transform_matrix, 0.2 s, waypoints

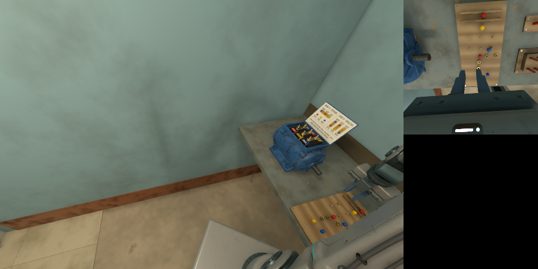R 440 -248 166, 1 0 -100, -78 -62 -1, 23. Base. Camera -2 181 749, 64 26 -73, 38 -92 0
matrix: 0.625 -0.781 0.006 0.440 -0.781 -0.625 0.003 -0.248 0.001 -0.006 -1.000 0.166; gripper: 0.023
base: 0.000 0.000 0.000

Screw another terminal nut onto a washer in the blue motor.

matrix: 0.884 -0.467 -0.003 0.405 -0.467 -0.884 0.000 -0.273 -0.003 0.002 -1.000 0.132
